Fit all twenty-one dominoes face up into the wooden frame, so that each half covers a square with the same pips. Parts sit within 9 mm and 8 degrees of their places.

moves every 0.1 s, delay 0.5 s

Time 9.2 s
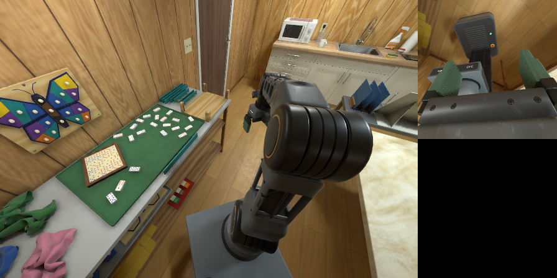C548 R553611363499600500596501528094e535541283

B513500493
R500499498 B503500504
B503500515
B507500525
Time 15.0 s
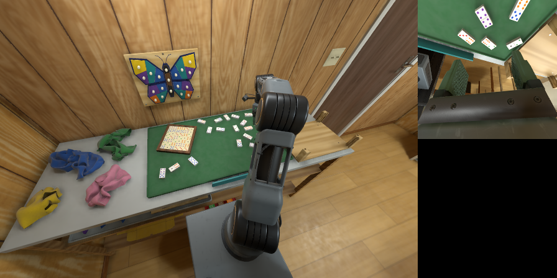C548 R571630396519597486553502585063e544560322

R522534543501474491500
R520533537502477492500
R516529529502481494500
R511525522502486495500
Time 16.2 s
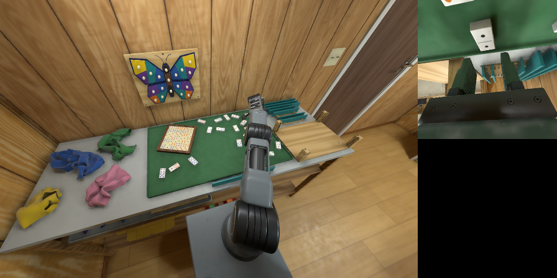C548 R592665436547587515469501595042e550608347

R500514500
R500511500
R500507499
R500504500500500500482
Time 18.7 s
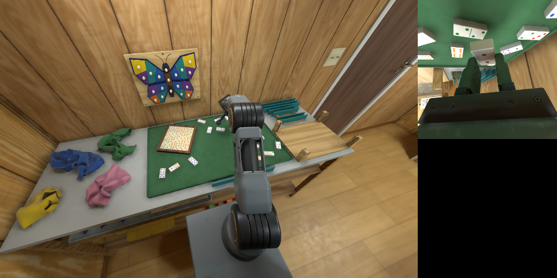C548 R536656429533587537425500567027e526573335

R435502492500483500500
R440505493500484500500
R447507494500485500500
R459508495500489501500
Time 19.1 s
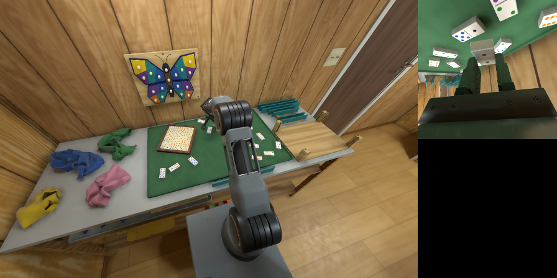C548 R510656425524587544412500548027e518571332

R470509496500492501500
R481507498500495500500
R490505499500497500500
R496503499
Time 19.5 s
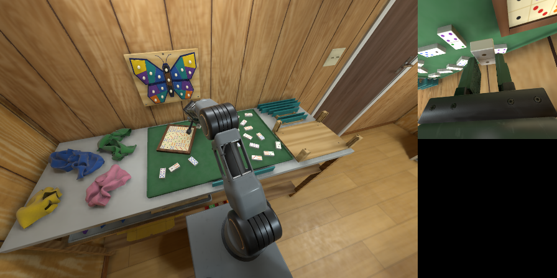C548 R483658422512587548403500524027e508572330

hold
hold
hold
R501504500
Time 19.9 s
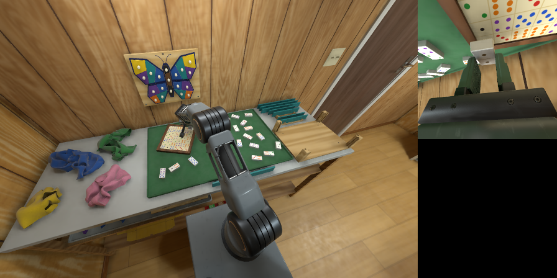C548 R470661420506587549401500512027e502576330

R501509500500499500500
R501510500
R502508501
R502506501
R501506501
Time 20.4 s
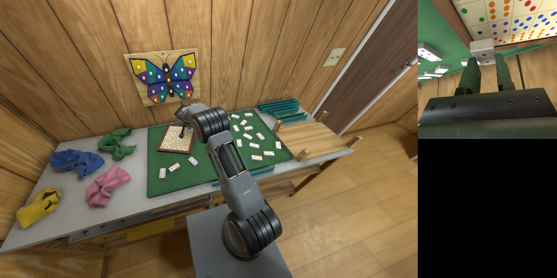C548 R470662420506587549401500512027e502577330

hold
R500502500500500500511
hold
R500500500
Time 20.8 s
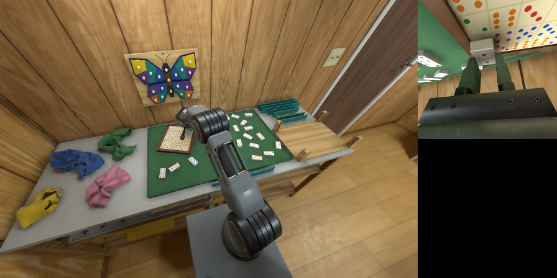C548 R471666421505587549401500511027e502578331

hold
hold
hold
R500499500
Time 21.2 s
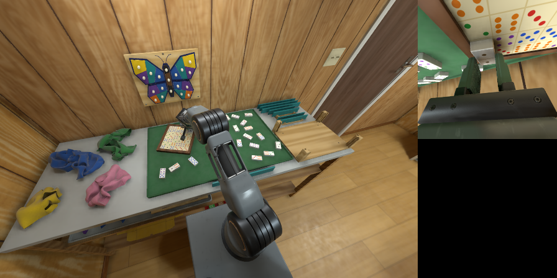C548 R471667421505587549401500512027e502579332

R500495500
R501489500500500500504
R508482502499501500500
R516479504499503500500
R528487506498505500500
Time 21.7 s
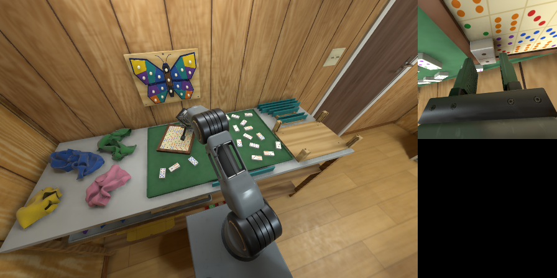C548 R471667421505587549401500511038e502579331

R539496508497506500500
R549501511497507501500
R555500513497509501500
R557500513496510501500
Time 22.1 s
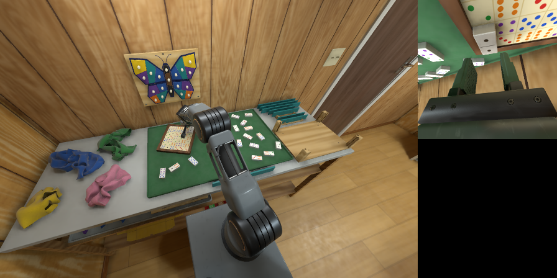C548 R474660422506587548401500513042e504576330

R558501513496509501500
R558501513497509501500
R558500513497509501500
R557500513497509501500
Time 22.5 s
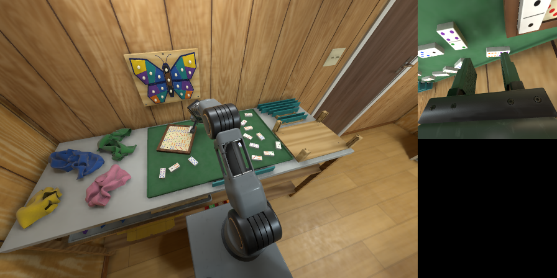C548 R494659426510590543403499524042e513574333

R558501513496510501500
R558502514496510501500
R556503513497509501500
R552505512498508501500
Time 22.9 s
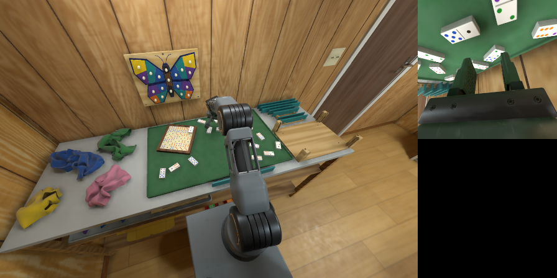C548 R517660431514592537407499536042e521576336

R546507510498507501500
R536509508498506501500
R527510507499505501500
R517508504
